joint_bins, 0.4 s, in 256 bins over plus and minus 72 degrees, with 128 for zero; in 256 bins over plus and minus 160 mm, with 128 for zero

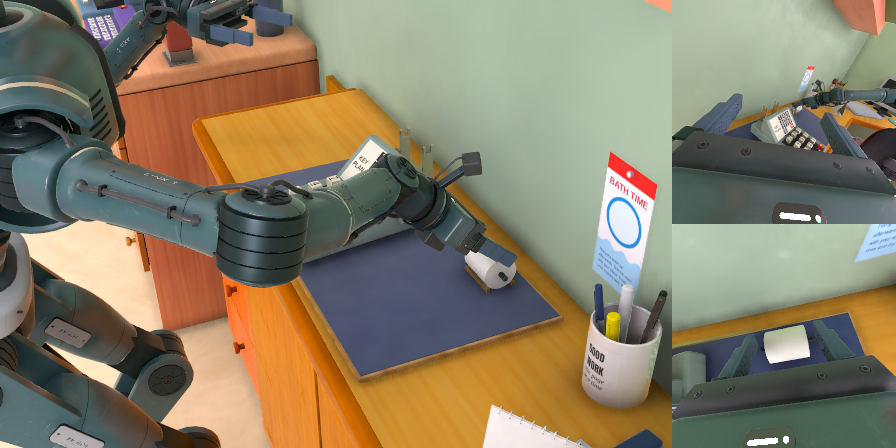R joints 88 51 -107 97 -142 44 72, 628 -258 834, 76 3 -65, 5 -100 1, 79. L joints 7 44 9 138 -101 48 -6, 426 172 1039, 68 -73 -7, -73 -68 7, 110. Torso joints 297. Base. Camera 127 -1144 1524, 25 80 -55, 95 -32 -4

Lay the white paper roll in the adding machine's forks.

130 127 123 127 126 126 132 183 129 129 128 128 128 129 130 255 125 128 128 128
